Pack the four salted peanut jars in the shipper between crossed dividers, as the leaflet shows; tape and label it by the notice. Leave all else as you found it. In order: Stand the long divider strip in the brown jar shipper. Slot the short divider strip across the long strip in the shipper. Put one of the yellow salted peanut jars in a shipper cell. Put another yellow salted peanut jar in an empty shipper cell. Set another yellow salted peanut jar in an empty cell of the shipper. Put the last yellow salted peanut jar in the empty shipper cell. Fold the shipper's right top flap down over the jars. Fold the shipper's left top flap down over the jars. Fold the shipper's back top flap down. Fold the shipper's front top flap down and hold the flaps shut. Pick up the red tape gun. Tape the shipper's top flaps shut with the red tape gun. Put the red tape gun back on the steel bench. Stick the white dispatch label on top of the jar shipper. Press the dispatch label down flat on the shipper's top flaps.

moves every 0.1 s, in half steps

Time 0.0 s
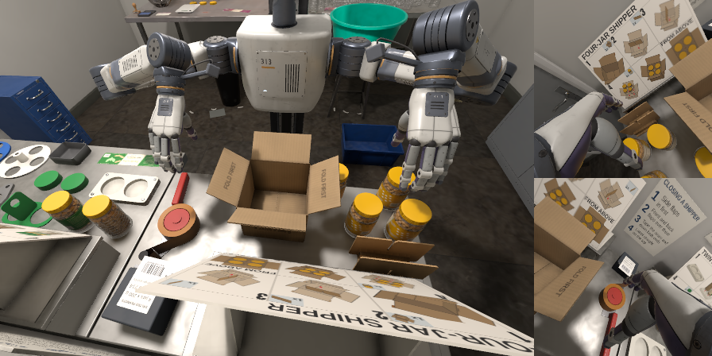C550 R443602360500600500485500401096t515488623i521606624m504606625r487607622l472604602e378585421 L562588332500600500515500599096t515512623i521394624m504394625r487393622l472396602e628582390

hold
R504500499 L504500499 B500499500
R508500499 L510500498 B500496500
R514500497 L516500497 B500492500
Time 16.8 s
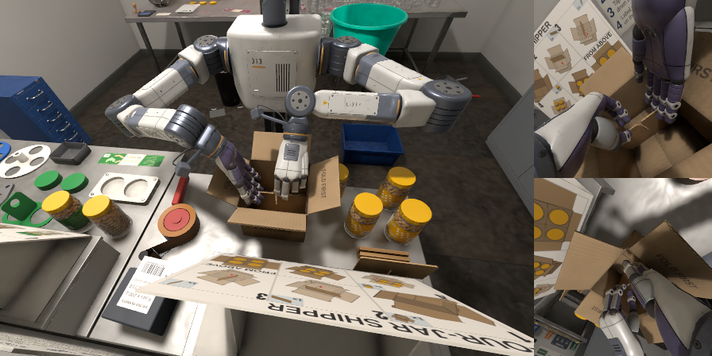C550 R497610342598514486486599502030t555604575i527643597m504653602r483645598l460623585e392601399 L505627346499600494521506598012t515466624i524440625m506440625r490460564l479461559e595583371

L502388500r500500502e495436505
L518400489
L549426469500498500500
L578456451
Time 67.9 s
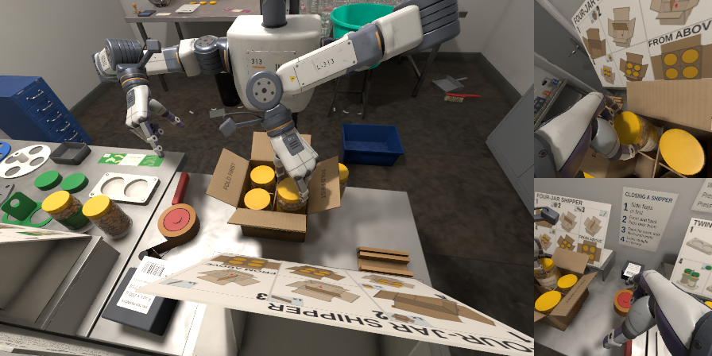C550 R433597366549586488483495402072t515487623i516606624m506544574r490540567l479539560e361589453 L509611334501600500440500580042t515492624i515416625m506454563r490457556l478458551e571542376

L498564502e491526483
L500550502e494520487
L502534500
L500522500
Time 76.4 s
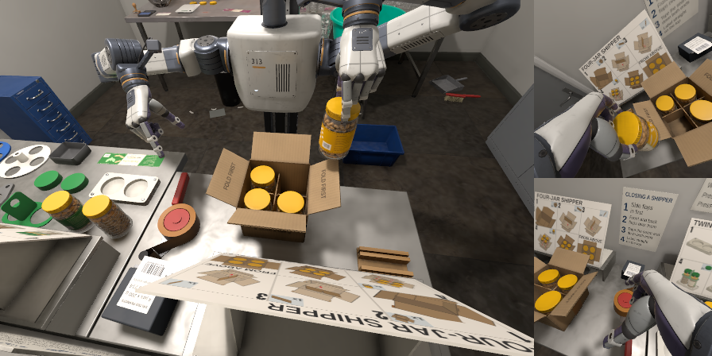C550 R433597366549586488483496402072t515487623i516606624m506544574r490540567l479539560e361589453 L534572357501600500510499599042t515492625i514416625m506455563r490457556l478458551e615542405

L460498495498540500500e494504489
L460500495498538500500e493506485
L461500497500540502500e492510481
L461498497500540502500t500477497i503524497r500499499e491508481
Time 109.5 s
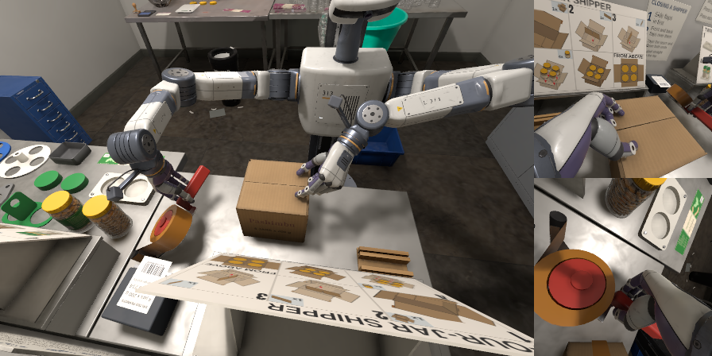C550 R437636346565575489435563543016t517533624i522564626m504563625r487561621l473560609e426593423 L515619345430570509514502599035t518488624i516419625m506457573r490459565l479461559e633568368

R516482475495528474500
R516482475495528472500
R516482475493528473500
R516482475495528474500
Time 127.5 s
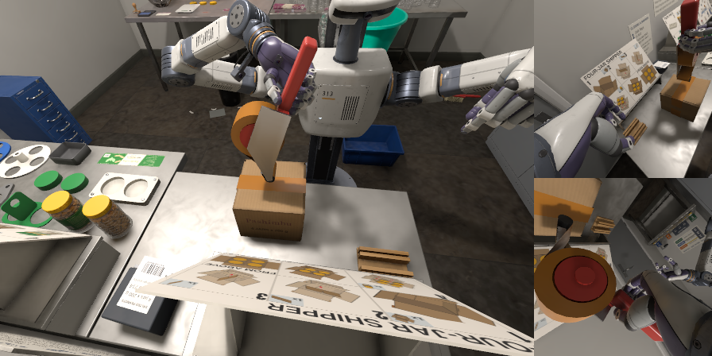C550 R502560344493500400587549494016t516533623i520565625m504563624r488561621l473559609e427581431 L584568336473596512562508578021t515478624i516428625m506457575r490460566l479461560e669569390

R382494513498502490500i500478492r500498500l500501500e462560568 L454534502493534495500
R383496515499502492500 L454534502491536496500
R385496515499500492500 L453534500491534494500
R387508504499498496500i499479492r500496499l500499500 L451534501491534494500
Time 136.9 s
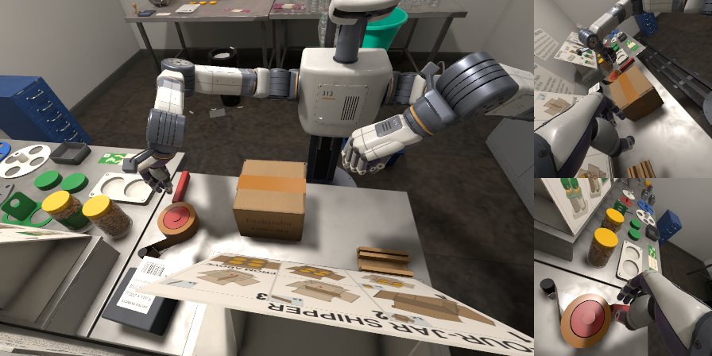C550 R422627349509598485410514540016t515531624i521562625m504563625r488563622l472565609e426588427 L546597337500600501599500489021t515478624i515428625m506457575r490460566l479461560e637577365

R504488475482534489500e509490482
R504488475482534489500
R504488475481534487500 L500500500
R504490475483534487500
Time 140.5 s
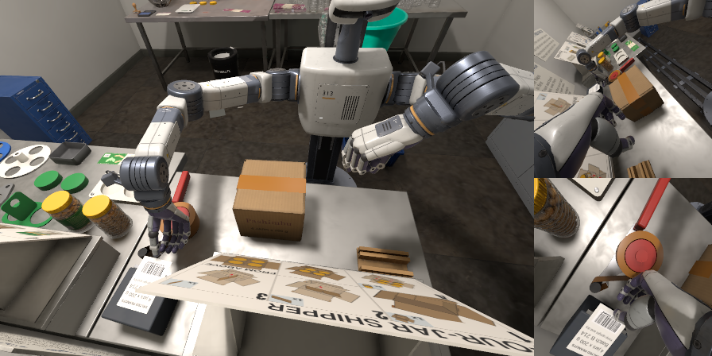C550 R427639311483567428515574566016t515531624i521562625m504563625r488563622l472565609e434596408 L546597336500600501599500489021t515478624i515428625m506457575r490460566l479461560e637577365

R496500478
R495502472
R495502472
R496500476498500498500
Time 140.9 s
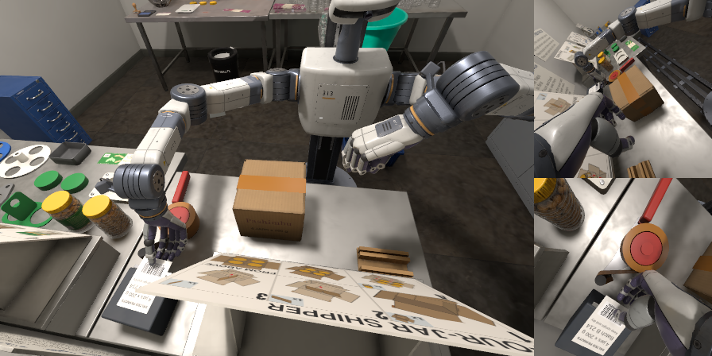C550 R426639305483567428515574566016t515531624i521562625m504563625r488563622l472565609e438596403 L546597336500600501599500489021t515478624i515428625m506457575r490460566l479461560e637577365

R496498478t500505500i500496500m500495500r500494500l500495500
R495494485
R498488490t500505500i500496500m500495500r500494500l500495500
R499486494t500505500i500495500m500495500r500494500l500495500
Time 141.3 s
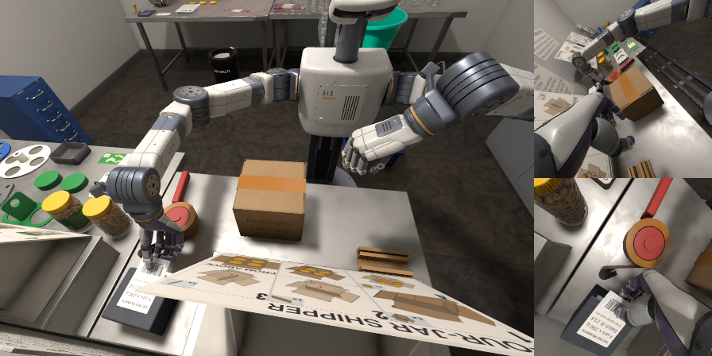C550 R425638303484567427515574565007t515536624i521558625m504558625r488557622l472560609e441596399 L546597336500600501599500489021t515478624i515428625m506457575r490460566l479461560e637577365

R499488496t500505500m500495500r500494500l500495500
Rt500505500i500495500m500495500l500495500
Ri500496500m500498500
Rt500505498i500498499m500499499r500497500l500496500
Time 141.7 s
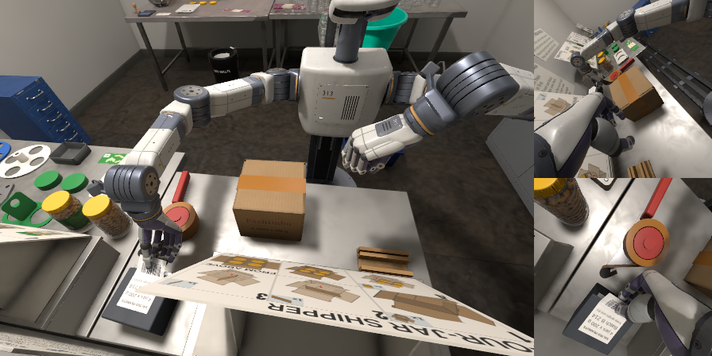C550 R425636302484567427515575565000t515540625i521553626m504553626r488552622l472554609e441595399 L546597337500600501599500489021t515478624i515428625m506457575r490460566l479461560e637577365

Rt501509496i500497498m500498498
Rt501511496i500496498m500497498
hold
Ri499495498m501496499l500499500
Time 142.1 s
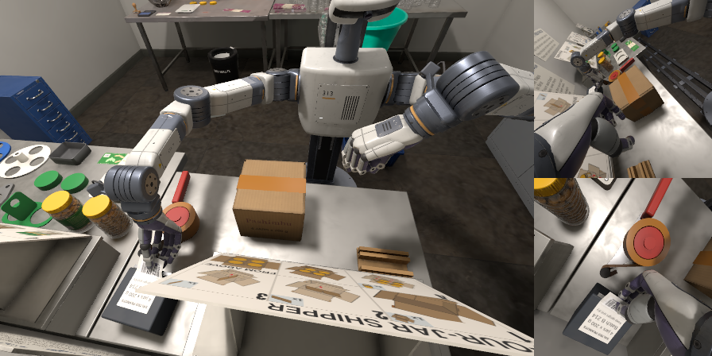C550 R425637302484567427515575565000t515542624i521553625m504554625r488549622l472551609e442595399 L546597336500600501599500489021t515478624i515428625m506457575r490460566l479461560e637577365

R501492508i499494498r500499500
R503476518
R505450528m500496498
R506422533
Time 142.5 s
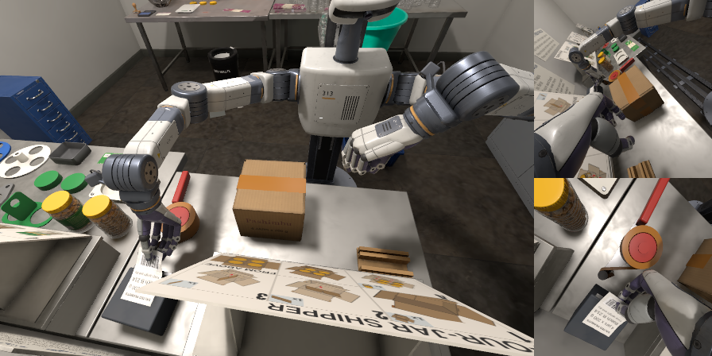C550 R426632305484567427515575565000t515542624i521553625m504553625r488548622l472550609e440593401 L546597336500600501599500489021t515478624i515428625m506457575r490460566l479461560e637577365

R506402533
R504394534
R504392536
R507392537
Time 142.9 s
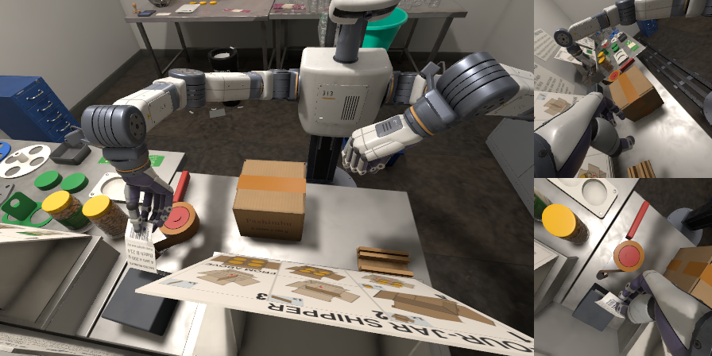C550 R427608313484567427515575565000t515542624i521553625m504553625r488548622l472550609e439585406 L546597336500600501599500489021t515478624i515428625m506457575r490460566l479461560e637577365

R522404543500500502500
R544422551496498503500e489464543
R568452559495496505500
R583480564493494505500
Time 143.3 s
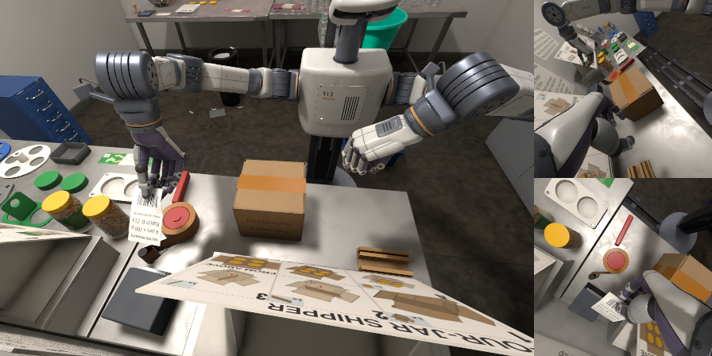C550 R437594324483564425512577563000t515542624i521553625m504553625r488548622l472550609e437578413 L546597337500600501599500489021t515478624i515428625m506457575r490460566l479461560e637577365

R593498564491494506500
R595506562491494504500
R597506564493494505500
R597506564493494505500
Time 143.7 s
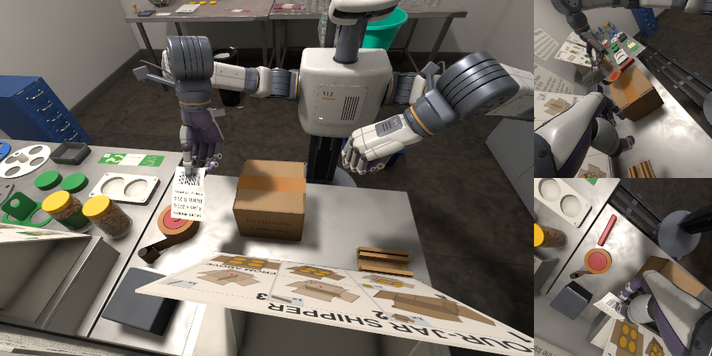C550 R454595335484559421507581559000t515542624i521553625m504553625r488548622l472550609e432579423 L546597336500600501599500489021t515478624i515428625m506457575r490460566l479461560e637577365

R599506563491494504500
R597506562491494504500e499488516
R597506562492494503500e504482509
R596508560493494505500e510478500
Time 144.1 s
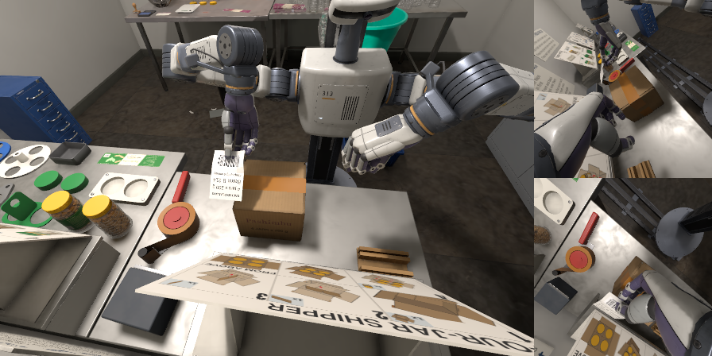C550 R476595350485552416501585553000t515542624i521553625m504553625r488548622l472550609e431578427 L546597337500600501599500489021t515478624i515428625m506457575r490460566l479461560e637577365

R593510550494494503500e517476491
R584512538
R578512524500498500500
R568514516
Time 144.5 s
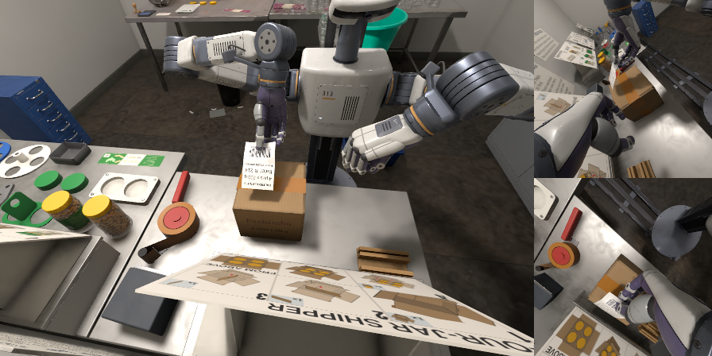C550 R493598357485550415498586551000t515542624i521553625m504553625r488548622l472550609e435572423 L546597336500600501599500489021t515478624i515428625m506457575r490460566l479461560e637577365

R551512511
R525506506
R509502502
hold
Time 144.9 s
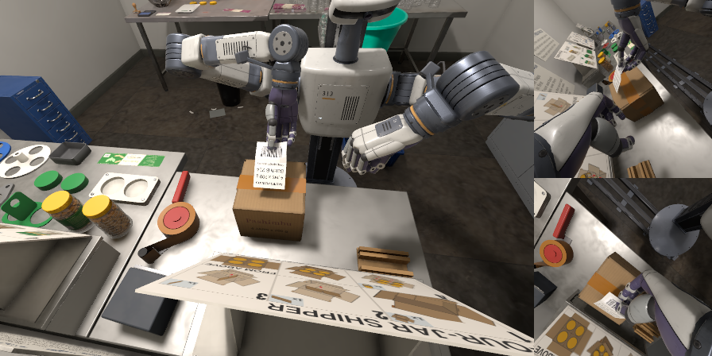C550 R498599358485550415498586551000t515542624i521553625m504553625r488548622l472550609e438570420 L546597337500600501599500489021t515478624i515428625m506457575r490460566l479461560e637577365

hold
hold
R499516496500500498500 L466508502e475490496
R497532492499500496500 L430518505
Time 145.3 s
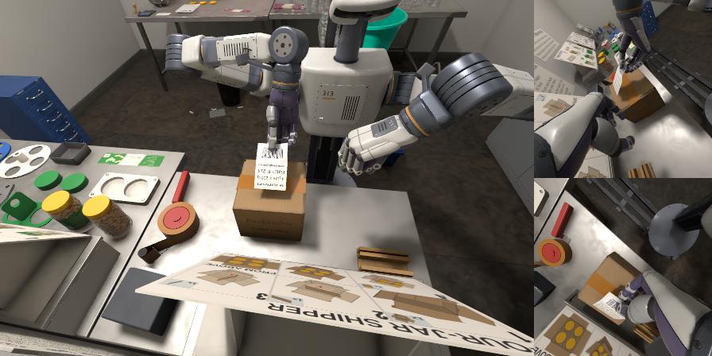C550 R498601358486550415499586551000t515542624i521553625m504553625r488548622l472550609e438570420 L542598337499600501599501489021t515478624i515428625m506457575r490460566l479461560e636576364

R495540493 L400524508
R495536497 L390528508e412498488
R500530502 L386526511498500500500e405496493
R501526508 L386528511e402502496
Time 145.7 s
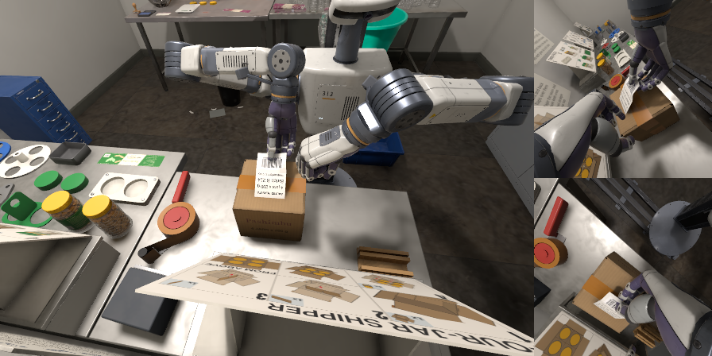C550 R497607357486550414500586551000t515542624i521553625m504553625r488548622l472550609e436574419 L522602338500600501599500489021t515478624i515428625m506457575r490460566l479461560e618576362

R502526510 L392530510e406508499
R502528512 L398536508e411514502
R502528512 L420544506e429518501
R502526510 L438550507e449522499
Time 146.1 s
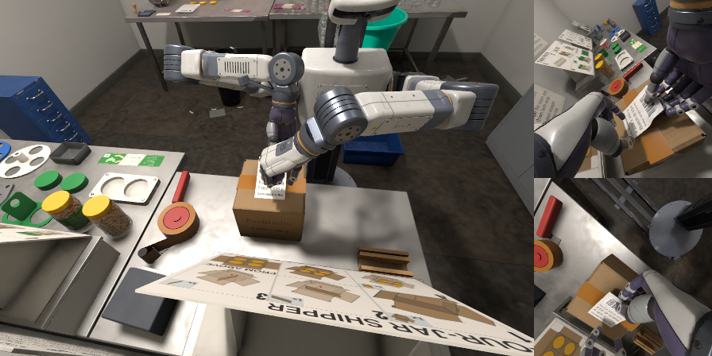C550 R498613360486550414500586550000t515542624i521553625m504553625r488548622l472550609e435575420 L502610340500600501599500489021t515478624i515428625m506457575r490460566l479461560e600578362

R501516506 L462546505e471520497
L476538502e485518497
L490530502e495514495
R500500500 L496524501e501510496
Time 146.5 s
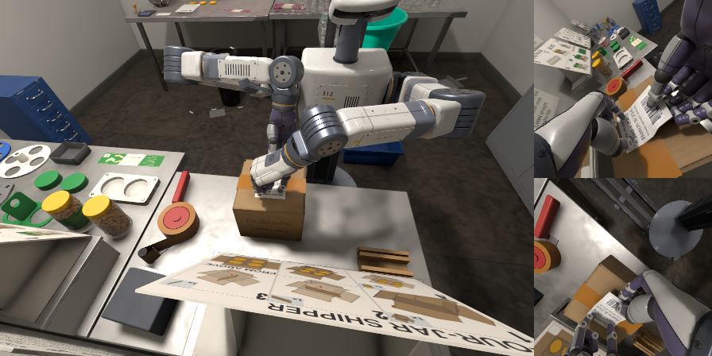C550 R498615360486550414500586550000t515542624i521553625m504553625r488548622l472550609e435576420 L496618341500600500599500489021t515478624i515428625m506457575r490460566l479461560e596582361

L502516500
hold
hold
L500514498t500501501
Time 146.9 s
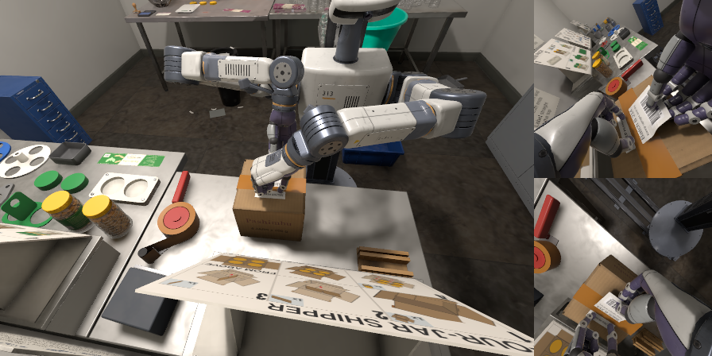C550 R498615360486550414500586550000t515542624i521553625m504553625r488548622l472550609e435576420 L496618341499600500599501489021t515478624i515428625m506457575r490460566l479461560e596582361

hold
hold
R499496496t500504499i500497499m500498499
R499494492t501500500i501500500m500499500 Li501499501
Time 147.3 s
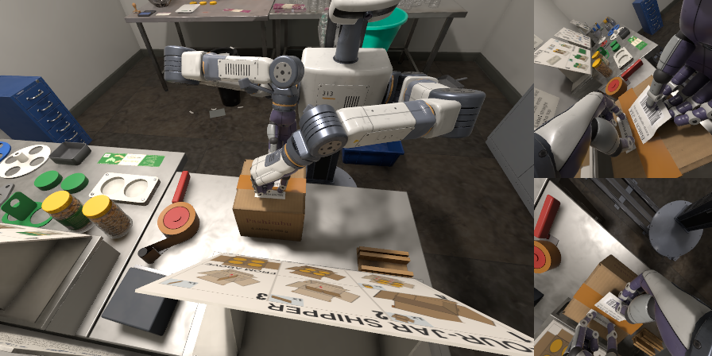C550 R498615360486550414500586550000t515541624i521553625m504553625r488548622l472550609e435576419 L496618341500600500599500489021t515478624i515428625m506457575r490460566l479461560e596582361

R499492492t500498500i500502500m500502500r500502500l500502500 Lt501501500
R499494494t500496500i500505500m500505500r500505500l500505500
Rt499492500i500509500m500508500r500511500l500513500 Lt500502500
R498500500i500509500m500507500l500511500 Li500499500
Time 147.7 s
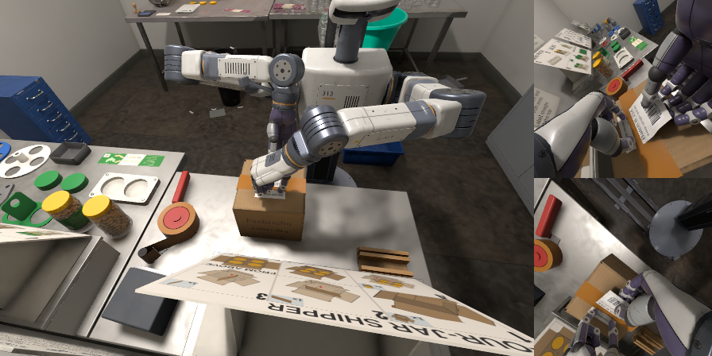C550 R498613359486550414500586550010t515535624i521560625m504560626r488556622l472559609e435576419 L496618341499600500599501489021t515478624i516428626m506457575r490460566l479461560e596582361

R500500512i500507500m500503500r500508500l500506500
R500500524m500501500l500503500
R502500534m500499499l500501500e495492517
R505498538i500498500 Li499498500
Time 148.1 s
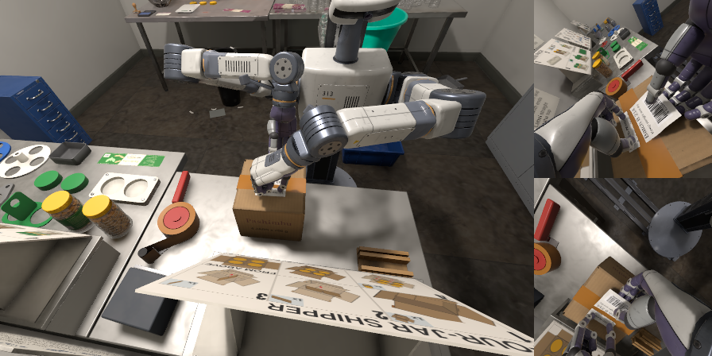C550 R498613364486550414500587550017t515532624i521565625m504564627r488562622l473564609e434575421 L496618341499600500599501489022t517479624i516428625m506457575r490460566l479461560e596582361

R505498538i500497500m500497497
R504500532i500496500 Lt497501500
R502500524
Ri500497500 Lt497498500i500503500m500500499r500500499l500500499
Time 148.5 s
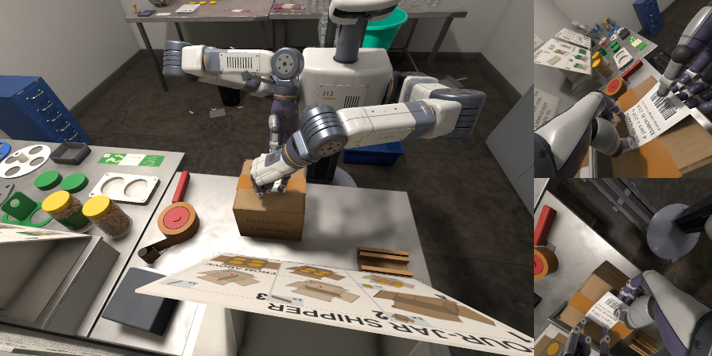C550 R499613368486550414500587550014t515532624i521562626m504561625r488562622l473564609e434575423 L496618341499600500599501489022t517479624i515427625m506457575r490460566l479461560e596582361

Rm500498499 Lt498493499i500507499m500500497r500500498l500500498
Ri500498499 Lt498488498i501512498r500500497l501500497
Rm500500501 Lm500500497r500500497
R499500504m500501501 Lt498492499i500504499m500500497r500500497l501499497
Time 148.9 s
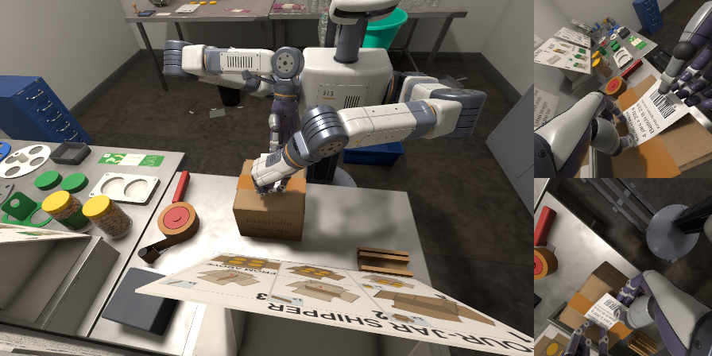C550 R499613369486550414500586550013t515532624i521560625m504561625r488562622l473564609e434575423 L496618341500600500599500489010t517472623i516438623m507457571r490460563l479461557e596582361

Lt498505501i499490502m500500502r500500502l500500502
Ri500501500 Lt498509502m500500502r500500502l500500502
Lt498510502i499491502m500500502r500500502
R497504496 Lt498510501i499492501m500500502r500500502l500500501
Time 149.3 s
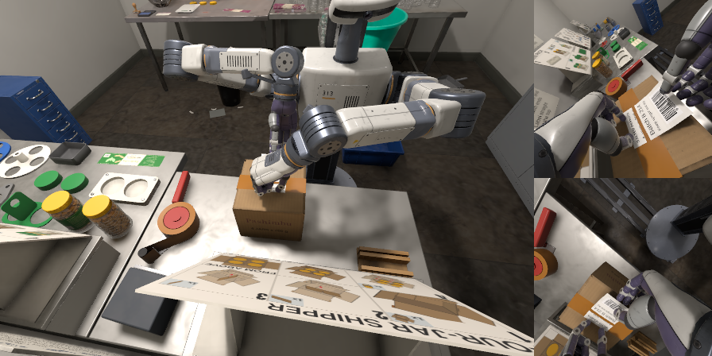C550 R499613369486550414500586550014t515532624i521561625m504561625r488562622l473564609e434575423 L496618341500600500599500489015t516474624i516432625m507457572r490460565l479460558e596582361

Lt498510501i499492501
Lt498510501i499492501
Lt498510501i499492501
hold
hold
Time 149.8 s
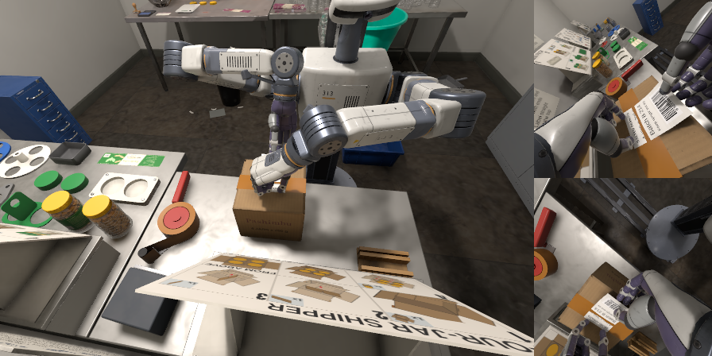C550 R499613369486550414500586550014t515532624i521561625m504561625r488562622l473564609e434575423 L496618341499600500599501489022t515479624i515427625m507457574r490460566l479461559e596582361

R499508494
R499512492 Lt499507501
R498512488
R497506484 Lt500506501
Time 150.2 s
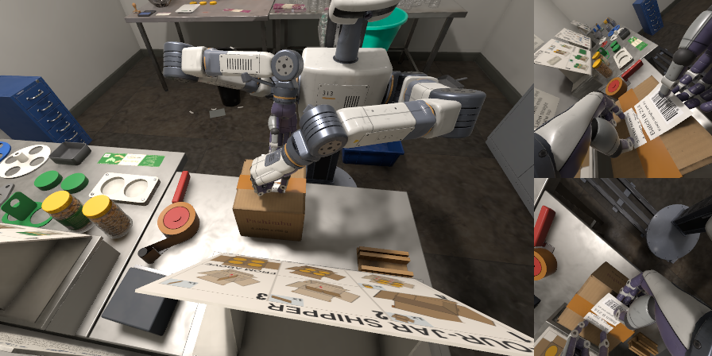C550 R499615368486550414500586550014t515532624i521561625m504561625r488562622l473564609e434575423 L496618341499600500599501489024t514480624i515426626m507457574r490460566l479461559e596582361

R499504482
R499502484t500505500i500496500m500496500r500494500l500495500 Li500498500
R498500488
R497498494t500505500i500496500m500495500r500494500l500494500 Lt500505501i500499500
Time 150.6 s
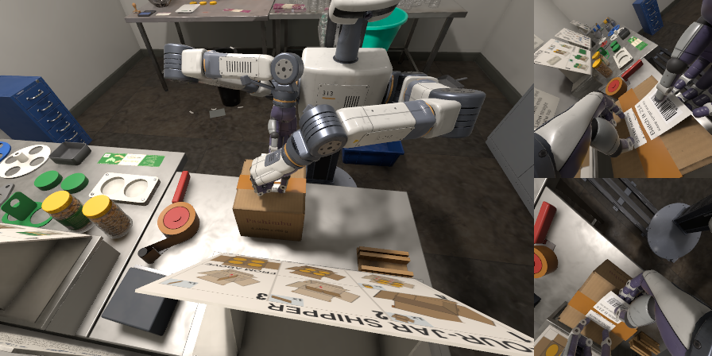C550 R498615366486550414500586551007t515536624i521558625m504558625r487557622l473560609e434576421 L496618341500600500599500489024t514480625i515425625m507457574r490460566l479461559e596582361

R499498496t500505500i500496500m500495500r500494500l500494500
R500498498t500505500i500496500m500495500l500494500
R500498498t500505500i500495500m500495500 Li500501500
Rt500502499i500499500m501500500r500497499l500497500 Lt500504500
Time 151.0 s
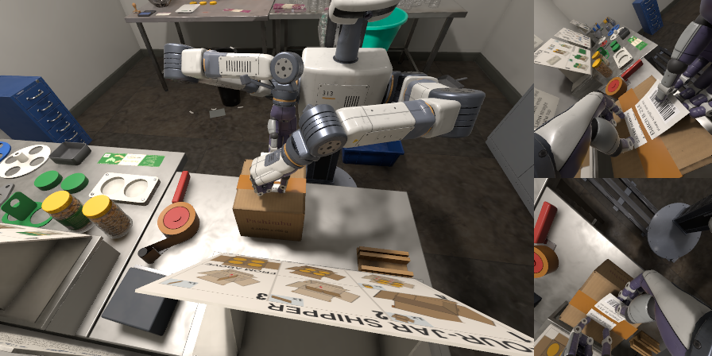C550 R498615365486550414500586550000t515540625i521554625m504553625r487552622l472554610e434576422 L496618341500600500599500489024t515480625i515425625m507457574r490460566l479461559e595582361

Rt501507497i499498498m500500499
Rt501511496i499496498m500499499 Li500502500
Rt501511496i499494497m500497498
Ri500494498 Lt501503501
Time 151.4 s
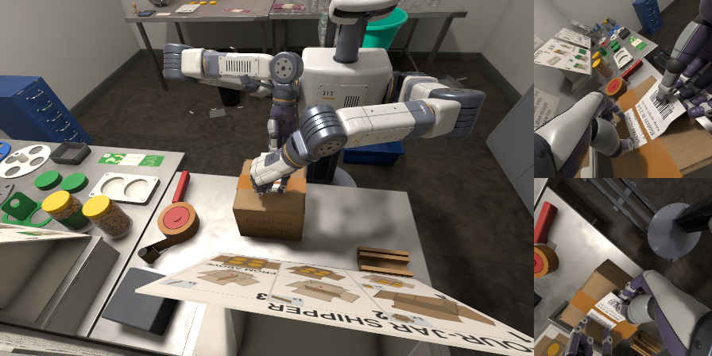C550 R498615365486550414500586550000t515542624i521554625m504554625r487550621l473552610e434576422 L495618341499600500599501489024t515480624i515426625m507457574r490460566l479461559e596582361

Rt501509497 Li500503500
L511502494t501502501
L527482491
L554466484i500502500
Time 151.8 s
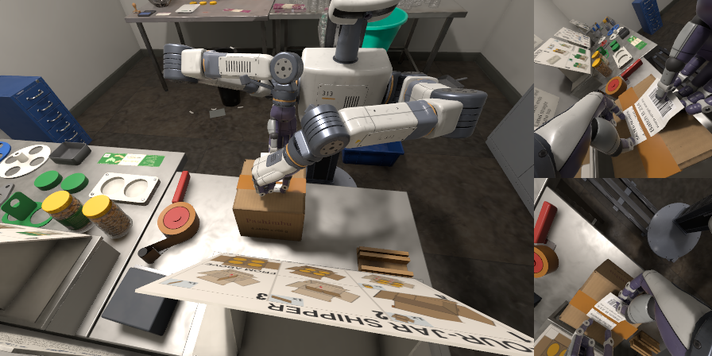C550 R498615365486550415500586551000t515542624i521554625m504553625r487550621l473552610e434576422 L498617340500600500599500489024t515481625i515428626m507457574r490460566l479461559e597582361

L584458479t500498499e570484493
R501494496 L595466477i500499500e580486495
R499484486 L591474477t499497499i500499500e575492497
R498476478 L564484482e551498499
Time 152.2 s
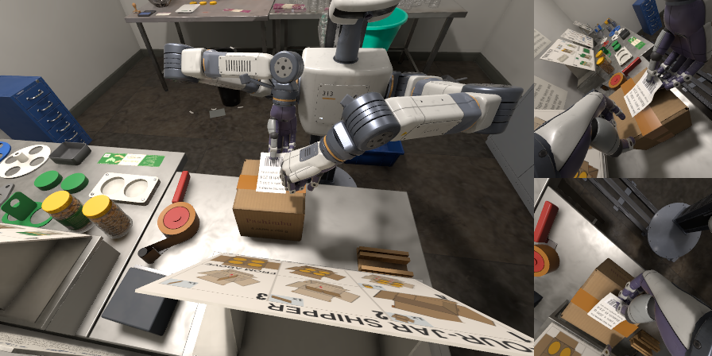C550 R498613364486550414500586550000t515542624i521554625m504553625r487550621l473552610e434575421 L515610336499600500599500489022t515479624i515428626m507457574r490460566l479461559e613579360

R498472476 L531492490
R496472478
R496474478
R498474480
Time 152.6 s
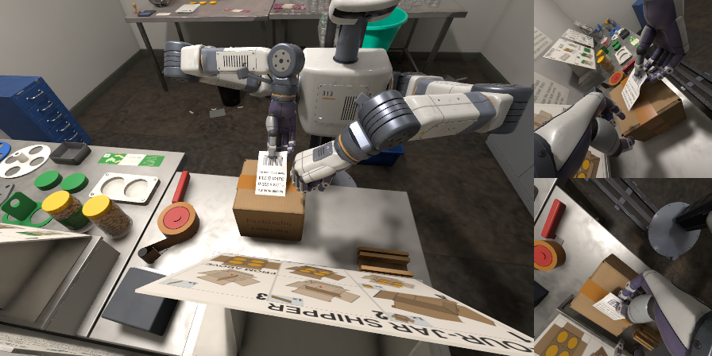C550 R497608359486550415500586551000t515542624i521554625m504553625r487550621l473552610e436574420 L519609334500600500599500489022t515479624i515428626m507457574r490460566l479461559e616579360

R499474482498500500500
R499472484
R497470484e508484501
R497468486
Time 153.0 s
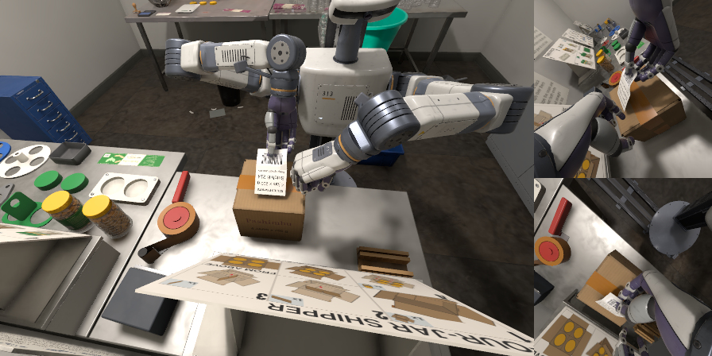C550 R497602356486550414500587550000t515542624i521554625m504553625r487550621l473552610e437572419 L519609334500600500599500489022t515479624i515428626m507457574r490460566l479461559e615579360

R497468486
R498476490
R499486494 L500500500
hold
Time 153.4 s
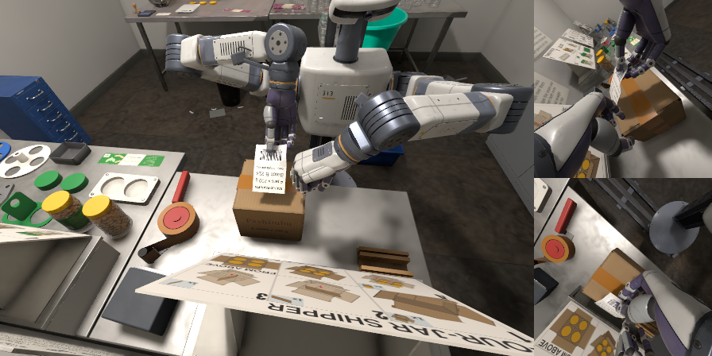C550 R497597354487550414500587550000t515542624i521554625m504553625r487550621l473552610e439570419 L519609334500600500599500489022t515479624i515428626m507457574r490460566l479461559e616579360

hold
hold
hold
hold
R502500502
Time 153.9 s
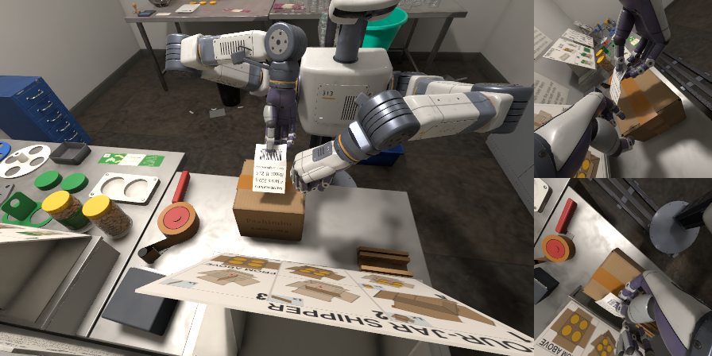C550 R497597354486549414500587550000t515542624i521554625m504553625r487550621l473552610e439570419 L519609335500600500599500489022t515479624i515428626m507457574r490460566l479461559e616579360

hold
R502498502
hold
hold
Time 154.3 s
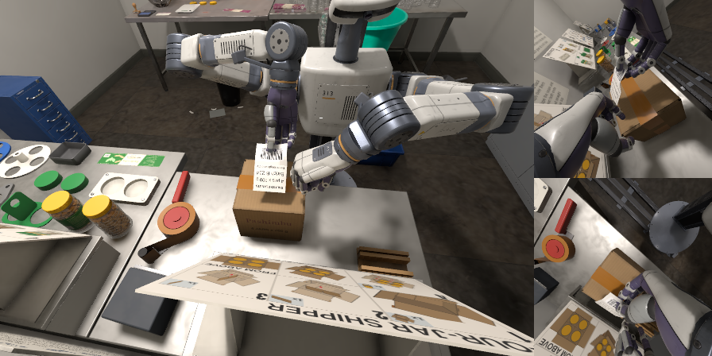C550 R497596354486549414500587550000t515542624i521554625m504553625r487550621l473552610e439569419 L519609335500600500599500489022t515479624i515428626m507457574r490460566l479461559e616579360

hold
R497516496
R497532494500500498500
R497540492
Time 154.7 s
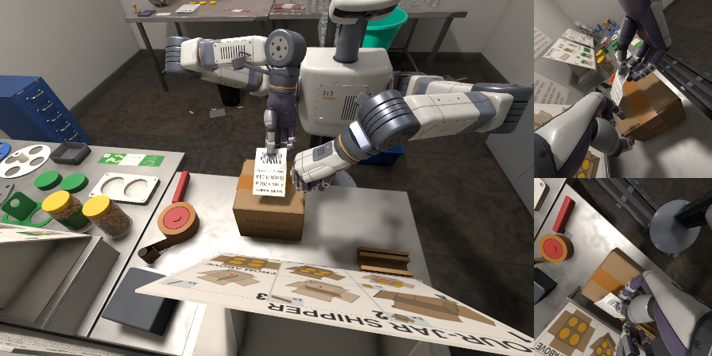C550 R497600353487549414500587550000t515542624i521554625m504553625r487550621l473551610e438571419 L519609335500600500599500489022t515479624i515428626m507457574r490460566l479461559e616579360

R497538494 L494500501
R498532500 L470496501
R501528506 L438494503
R499524508 L416500505
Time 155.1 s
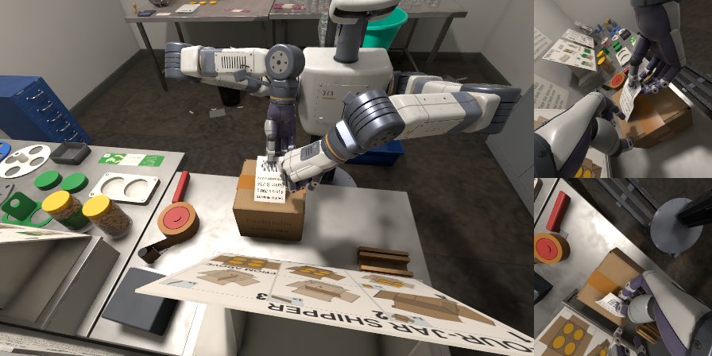C550 R497606353487549414500587550000t515542624i521554625m504553625r487550621l473551610e437574418 L513608335500600500599500489022t515479624i515428626m507457574r490460566l479461559e609579360

R500526510502498498500 L412512508e412502510
R500526512 L428528507e430506509
R502526512 L446540506
R502526512 L468542504
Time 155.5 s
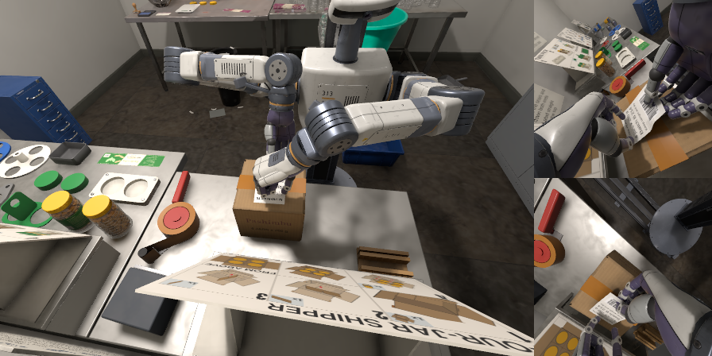C550 R497612356488550414501586550000t515542624i521554625m504553625r487550621l473551610e435576419 L497614336500600500599500489022t515479624i515428626m507457574r490460566l479461559e595581362

R502524510 L482534501
R501516506 L492528499
L498522500
L502514500
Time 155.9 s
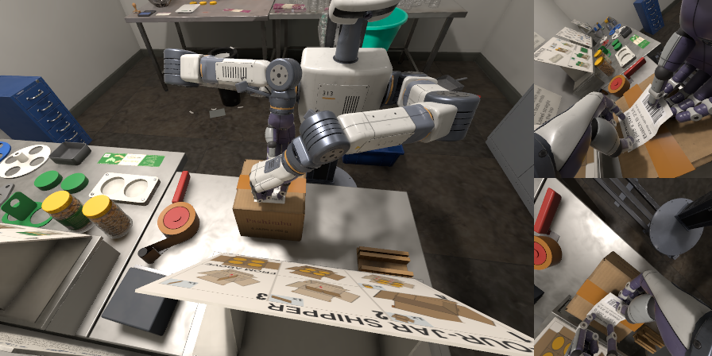C550 R497615357488550414501587550000t515542624i521554625m504554625r487550621l473551610e434578419 L495618336499600500599501489021t514478624i515428625m507457574r490460566l479461559e594583361

L502514500t501500500
L500514500
hold
Lt501501501
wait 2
